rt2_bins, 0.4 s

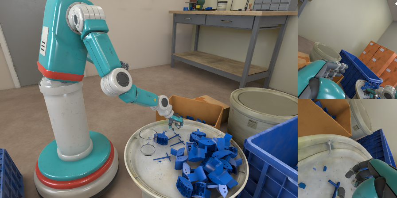R 351 -329 318, -4 -12 -99, 95 -32 0, 10, tips 11 17 72, 11 44 73, 4 29 49, -6 26 44, -14 26 40. L 337 94 516, -29 -96 2, -96 29 -2, 63, tips 10 8 81, 14 -69 82, 3 -70 83, -8 -70 80, -19 -69 68. Camera -160 -778 794, 56 70 -44, 78 -62 0

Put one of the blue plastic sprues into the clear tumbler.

0 128 128 126 129 128 134 218 128 128 128 128 128 128 128 128 128 128 128 128 128 128 128 128 128 128 128 128 128 0 128 128 128 128 128 128 128 128 128 128 128 128 128 128 128
